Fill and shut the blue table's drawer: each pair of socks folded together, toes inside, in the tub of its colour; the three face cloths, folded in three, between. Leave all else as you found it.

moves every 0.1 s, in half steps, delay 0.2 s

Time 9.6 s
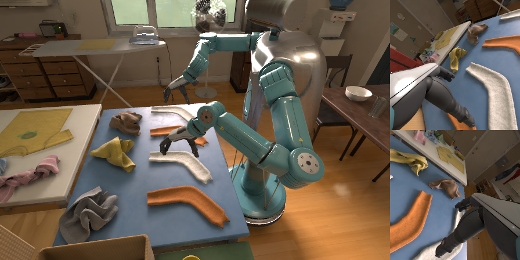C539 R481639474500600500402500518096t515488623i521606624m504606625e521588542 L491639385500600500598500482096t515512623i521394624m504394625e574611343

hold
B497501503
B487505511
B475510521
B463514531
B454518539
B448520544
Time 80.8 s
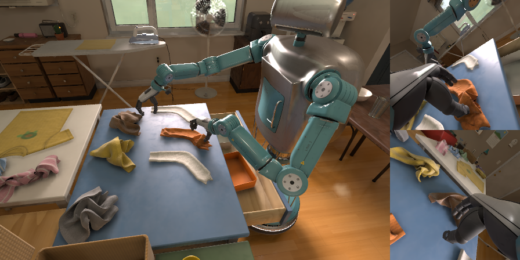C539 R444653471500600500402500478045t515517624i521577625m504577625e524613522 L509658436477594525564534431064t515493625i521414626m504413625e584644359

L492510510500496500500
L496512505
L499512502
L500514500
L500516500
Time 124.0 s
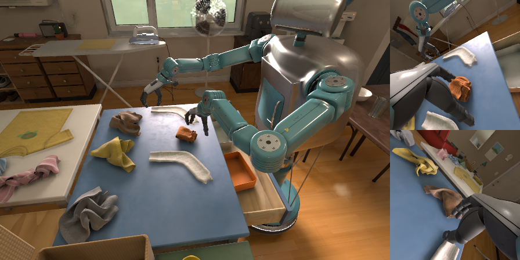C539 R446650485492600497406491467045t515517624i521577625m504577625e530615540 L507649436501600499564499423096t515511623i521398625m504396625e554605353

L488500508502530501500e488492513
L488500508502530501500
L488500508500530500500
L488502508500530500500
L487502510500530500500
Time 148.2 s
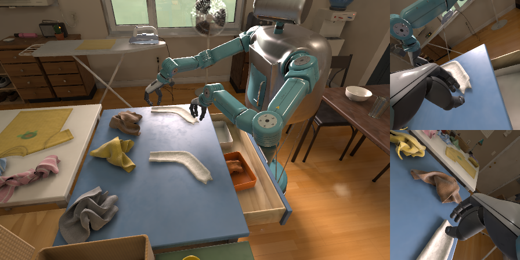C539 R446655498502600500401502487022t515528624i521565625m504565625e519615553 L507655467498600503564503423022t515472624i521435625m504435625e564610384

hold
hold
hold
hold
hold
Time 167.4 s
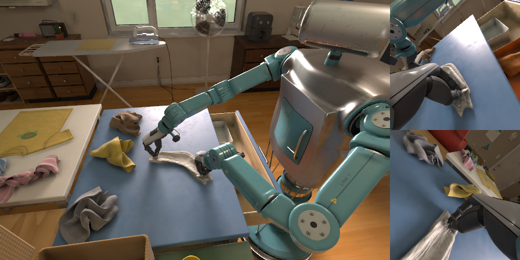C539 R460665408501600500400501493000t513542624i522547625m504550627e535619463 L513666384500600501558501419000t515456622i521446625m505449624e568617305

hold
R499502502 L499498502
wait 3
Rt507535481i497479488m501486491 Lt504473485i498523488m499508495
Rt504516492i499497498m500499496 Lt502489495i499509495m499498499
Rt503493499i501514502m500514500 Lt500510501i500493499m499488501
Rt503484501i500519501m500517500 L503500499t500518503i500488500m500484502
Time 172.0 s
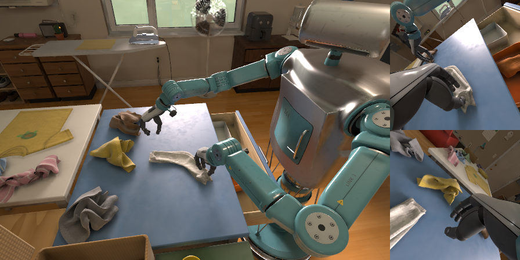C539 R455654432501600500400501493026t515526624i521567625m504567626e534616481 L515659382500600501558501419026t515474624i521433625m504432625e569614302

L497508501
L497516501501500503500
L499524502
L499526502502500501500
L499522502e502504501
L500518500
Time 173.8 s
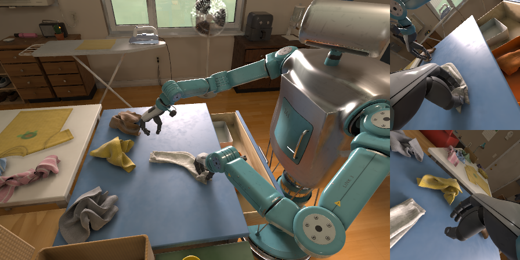C539 R455654432501600500400501493026t515526624i521567625m504567626e534616481 L514667383498600502558503419019t516471624i521437625m504436625e570617303

Lt500496500i500505500m500504500
Lt500496500i500505500m500504500
Lt500496500i500506500m500504500
Lt500496500i500506500m500504500
Lt500495500i500507499m500504500
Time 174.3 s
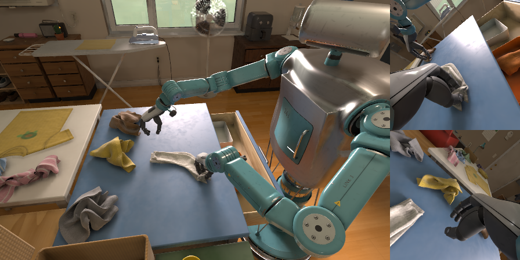C539 R455654432501600500400501493026t515526624i521567625m504567626e534616481 L514667383498600502558503419007t515465624i521443626m504442625e570617303

Lt500495500i500507498m500504500
Lt500494499i500507498m500505500
Lt500497499i499502499m500505500
Lm500505500
Lt501490497i499506498m500502499
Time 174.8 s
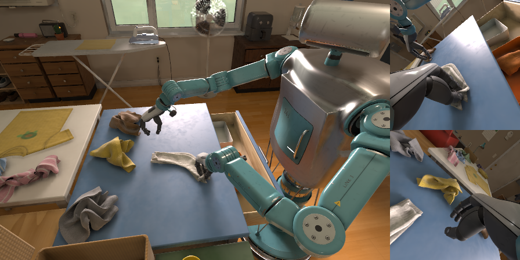C539 R455654432501600500400501493026t515526624i521567625m504567626e534616481 L514667383498600502558503419001t515464625i522448626m504448626e570617303

Lt503475491i498516494m501506496
Lt505462482i497524488m501511493
Lt506458477i498528484m501512492
L500504500m502512493
L499504502
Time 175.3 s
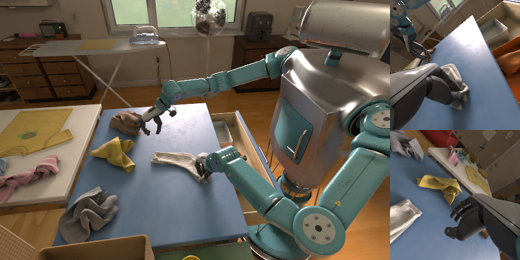C539 R456654432501600500400501493026t515526624i521567625m504567626e534616481 L514667383498600502558503419000t514462625i520448626m502451625e570617303

hold
L498504504m501512493
hold
L498504504
hold
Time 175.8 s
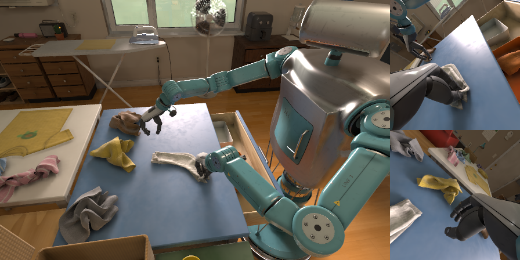C539 R456654432501600500400501493026t515526624i521567625m504567626e534616481 L514667383498600502558503419000t515462625i521448626m504450625e570617304

L499504502
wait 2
L499498502
L499492502
L496482505
L495472507
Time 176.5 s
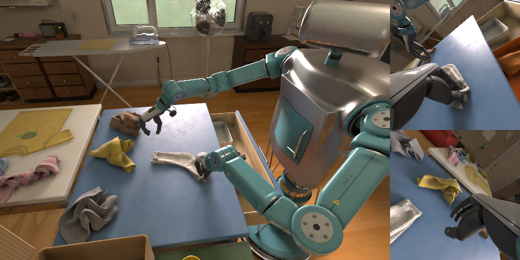C539 R456654432501600500400501493026t515526624i521567625m504567626e534616481 L514666384498600502558503419000t515462625i521448626m504450625e569617304

L494468509
L492470510
L490474513
L487476516
L484478517
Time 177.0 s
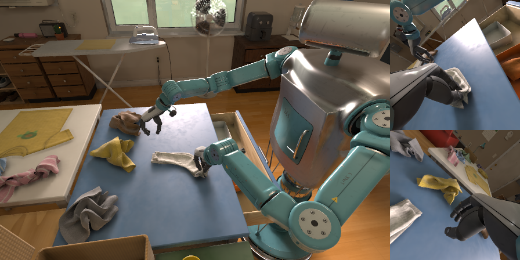C539 R455654432501600500400501493026t515526624i521567625m504567626e534616481 L512660386498600502558503419000t515462625i521448626m504450625e567614305

L484478517
L487484516
L491492511
L496496505
hold
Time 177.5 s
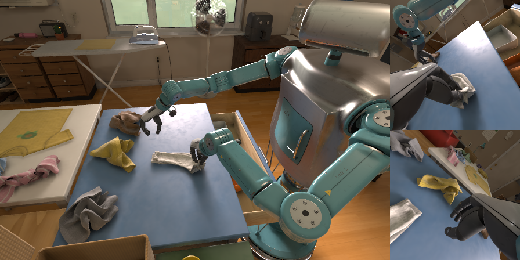C539 R455654432501600500400501493026t515526624i521567625m504567626e534616481 L509654390498600502558503419000t515462625i521448626m504450625e563612309

hold
hold
L496500505500496500500
L489500511500492500500
L477502519498486499500
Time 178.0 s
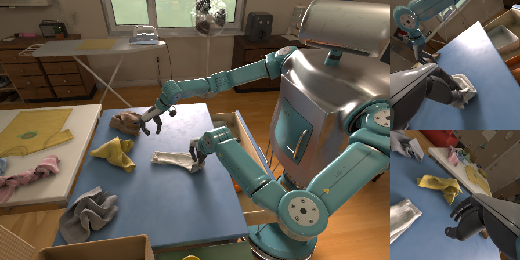C539 R455654432501600500400501493026t515526624i521567625m504567626e534616481 L508654391498600502559503419000t515462625i521448626m504450625e562612310

L469502524496480498500
L467502528499478497500
L467502528499478497500
L466508525498480499500
L466512525499482502500
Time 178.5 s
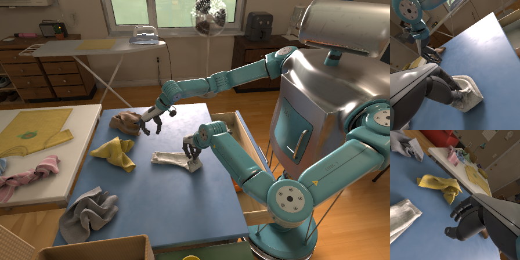C539 R455654432501600500400501493026t515526624i521567625m504567626e534616481 L501654396500600501571500429000t515462625i521448626m504450625e558612317

L469518522499482502500
L475520520500482500500
L481522514500486500500
L485522509
L491524507e498504510
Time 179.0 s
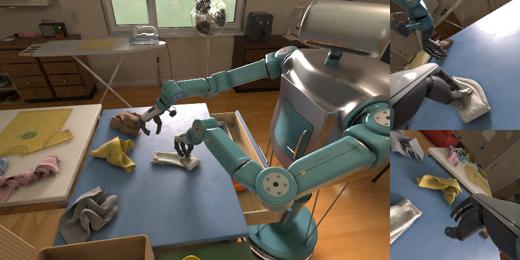C539 R455654432501600500400501493026t515526624i521567625m504567626e534616481 L493658402500600500581500442000t515462625i521448626m504450625e554613328

L494524504500498500500
L497518503
L499512502
hold
L500504500
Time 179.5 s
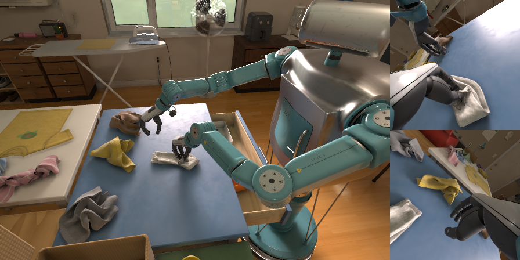C539 R455654432501600500400501493026t515526624i521567625m504567626e534616481 L491664404500600500583500444000t515462625i521448626m504450625e554615331

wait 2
L500500500
hold
Li497528485
Lt504470486i498519491m501506496
L497500501t501492495i499501497m500494499
L495500502t500508499i500488499m500486500
L494500504t500511500i500487499m500485501
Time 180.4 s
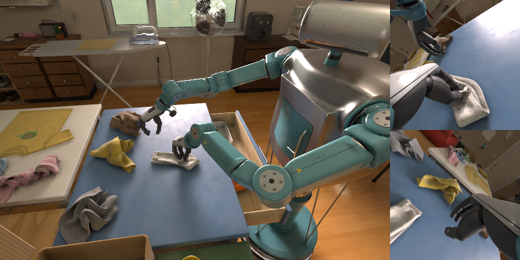C539 R455654432501600500400501493026t515526624i521567625m504567626e534616481 L491664404500600500583500444000t515461625i521448626m504449625e554615331

L494500504t501513501i500487500m500489501
L494500504t501510501i500495501m500496501
L494500504t500507500
Lt500504500i500502500m500501500
hold
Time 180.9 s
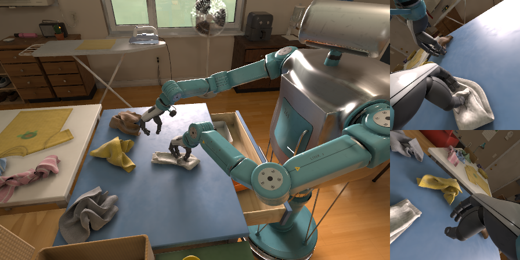C539 R455654432501600500400501493026t515526624i521567625m504567626e534616481 L490664405500600500583500444026t515474624i521433625m504433625e554615333

Lt500496500i500503499m500502499
Lt501488498i500507498m500503499
Lt501481495i500511497m500505498
Lt502481495i500510497m500505498
Lt501490497m500504499
Lt500500501i500501500m500501500
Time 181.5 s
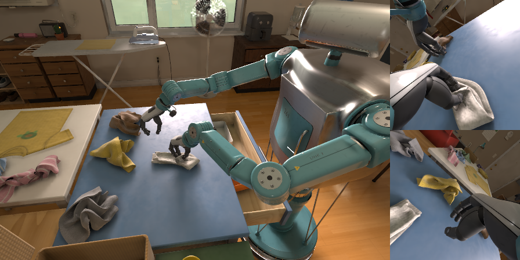C539 R455654432501600500400501493026t515526624i521567625m504567626e534616481 L489664405500600500583500444006t516462621i521443623m504438624e553615333

Lt499503501i500500501m500500501
Lt499504501i500499501
Rm500499500 Lt499504502m500500501
Rt500502500i500499500 L500498500t500504502i500498501
R500500500500502500500t500508498i500495499m500497499 L499492502
R500498500500504500500t500502500i500498500m500499500 L497482501t500502501
R499498497501506498500t500507498i500495499m500497499 L497472503
R500498494501506498500t500497501i500502500m500501500 L497466501
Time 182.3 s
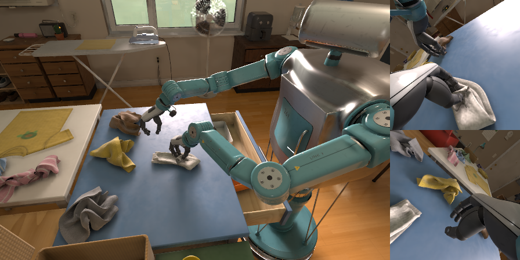C539 R455654432501600500400501494022t515529624i521565625m504566625e534616481 L489664405500600500583500444009t515465623i521442625m504440624e553615333

R501498492501506498500t500497501i500502500m500501500 L499468502t500504501i500495501m500496501
R503500488500506500500 L504472495t500505501i500493501m500495501
R504500484500504500500 L512474486t500505500
R506502474 L530476469
R508504464 L547478452m500499500
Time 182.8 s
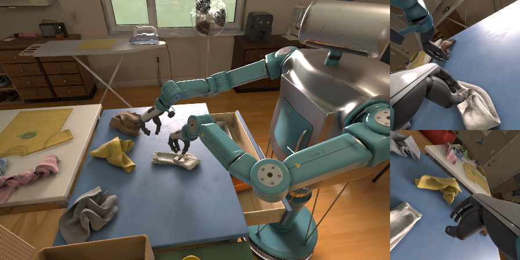C539 R456653430502600500400502500022t515529624i521565625m504566625e533616479 L489656405500600500583500444017t515469625i521437626m504437625e552611333

R511506457 L557482445e527496427
R511506457 L559488446
R511506457 L554492451
R511508457 L550494456
R510510454 L547494459
